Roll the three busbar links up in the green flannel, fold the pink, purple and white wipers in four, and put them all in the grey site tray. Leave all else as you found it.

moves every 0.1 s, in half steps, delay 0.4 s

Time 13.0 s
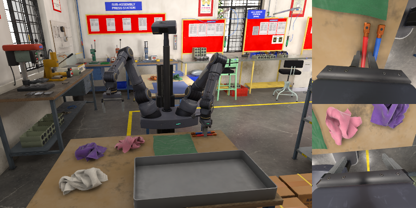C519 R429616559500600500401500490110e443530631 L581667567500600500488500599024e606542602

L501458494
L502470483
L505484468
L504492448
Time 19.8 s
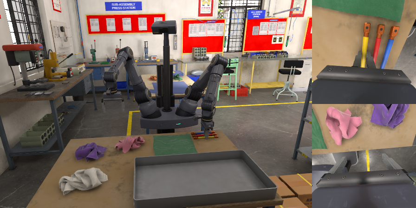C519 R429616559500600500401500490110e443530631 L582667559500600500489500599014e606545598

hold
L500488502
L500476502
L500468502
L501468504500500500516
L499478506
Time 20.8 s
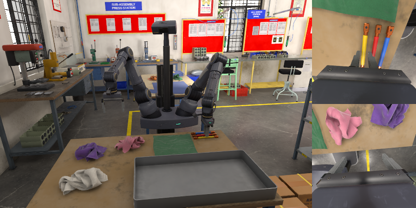C519 R429616559500600500401500490110e443530631 L582660559500600500489500599023e606542603

L497498523500500500525
L499498523
L499498521500500500519
L498498517
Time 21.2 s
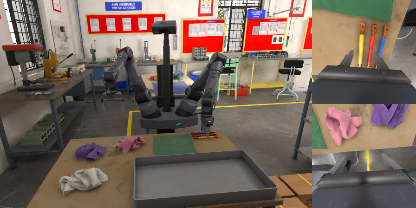C519 R429616559500600500401500490110e443530631 L581660562500600500489500599070e606541605

L499498513
L499500506
L500502502
L500506502
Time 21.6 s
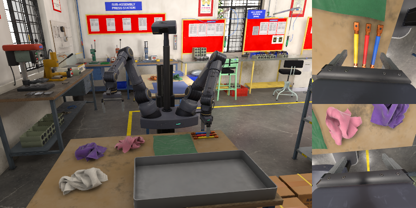C519 R429616559500600500401500490110e443530631 L581660566500600500489500599103e606540607

L500510502
L500520502
L500528502
L499528502
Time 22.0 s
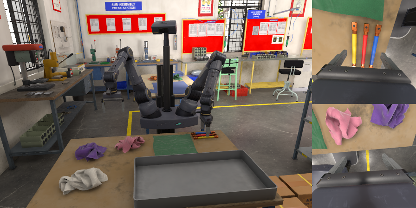C519 R429616559500600500401500490110e443530631 L581660567500600500489500599105e606539608

L499520502
L500512502
L500504502
hold
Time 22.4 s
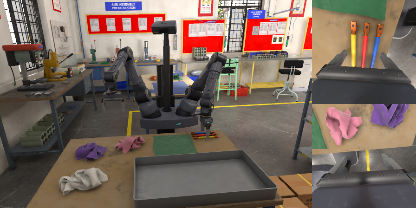C519 R429616559500600500401500490110e443530631 L581665567500600501488500599105e606541604

hold
L500500502500500500495
hold
hold
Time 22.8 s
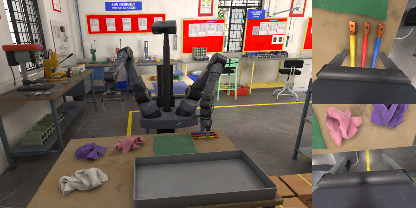C519 R429616559500600500401500490110e443530631 L581667567500600500489500599105e605542602

L500500502500500500495
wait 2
L500500502500500500495
hold
L500500502500500500495
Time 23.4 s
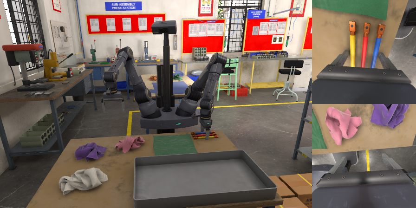C519 R429616559500600500401500490110e443530631 L581667567500600500489500599095e605542602

hold
hold
hold
L500500502500500500495
